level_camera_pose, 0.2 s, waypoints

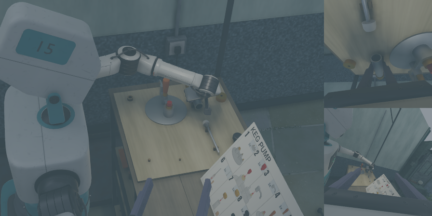R 87 889 657, 26 13 96, 93 -31 -21, 128. L 212 1323 1415, -7 80 59, -96 11 -25, 33. Base. Camera 2212, 4 70 71, 100 -6 0
R522722414526513596593469479128 L553831604493580559404511475033 B500500500

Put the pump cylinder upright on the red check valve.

L553827604493580559404511475023
